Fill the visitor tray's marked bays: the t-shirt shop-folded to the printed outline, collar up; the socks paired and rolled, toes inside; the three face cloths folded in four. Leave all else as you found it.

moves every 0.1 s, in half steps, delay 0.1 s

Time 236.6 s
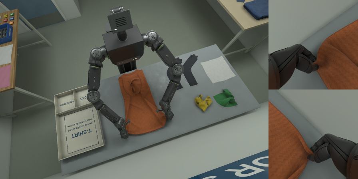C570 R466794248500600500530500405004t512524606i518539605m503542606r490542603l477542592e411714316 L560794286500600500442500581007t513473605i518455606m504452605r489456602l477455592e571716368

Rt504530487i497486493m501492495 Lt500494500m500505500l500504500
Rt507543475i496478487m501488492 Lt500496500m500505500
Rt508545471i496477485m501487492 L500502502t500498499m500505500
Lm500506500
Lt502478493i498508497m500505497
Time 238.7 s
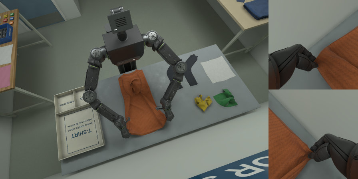C570 R472784248505599490542489410000t512528605i518540605m504542606r490539602l476540592e405710316 L558784281504599490461511592000t512469605i518457606m503456606r489462602l476460592e576711370

R537476510494484497500 L474476478492532499500
R539482510493484495500 L472482477492532499500
R539486510493484495500 L470486477492532499500e490488483
R537492508491482495500 L470492477492530499500
R535498509491480495500 L468496477492530499500
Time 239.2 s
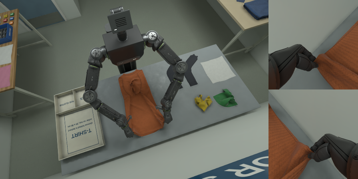C570 R480779250509599486553483417000t512528605i518540605m504542606r490539602l476540592e407709315 L552779275503599483484517597000t512469605i518456606m503456606r489462602l476460592e576709369

R537502508493478495500 L468502477490530499500
R537504508493478495500 L468506477490530501500
R537506508493478495500 L468508479492530501500
R535510509493480495500 L470508479492530501500
R535512509493480495500 L470510481492528501500
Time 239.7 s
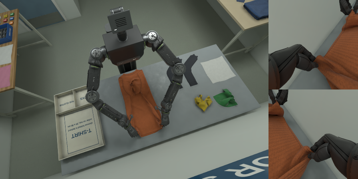C570 R488780251515597483565477427000t512528605i518540605m504542606r490539602l476540592e411710315 L545780270498597477507523597000t512469605i518456606m503456606r489462602l476460592e572708365

R531516507493482495500 L472514483492524501500
R529518507493482495500 L475520486492520501500
R525524506495484494500 L477524488492516501500
R523526506495486494500 L479528490494514501500
R519528506498488496500 L481528492494512501500
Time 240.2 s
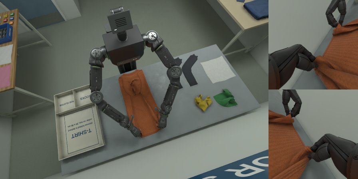C570 R495785251522596481573471438000t512528605i518540605m504542606r490539602l476540592e417712315 L539785265493596472523528593000t513468605i518456606m503456606r489462602l476460592e566710361

R515526507498492498500 L487524495496508500500
R511520505498494498500 L490520499496506502500
R507512505498496498500 L492512501
L496504502498502500500
hold
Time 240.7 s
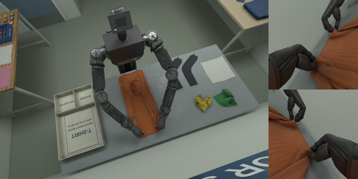C570 R498790252525595481576469442000t512528605i518540605m504542606r490539602l476540592e425713315 L537790264491595470528531591000t513468605i518456606m503456606r489462602l476460592e560713358

hold
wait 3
R497496506 L499500506
hold
hold
R499498506
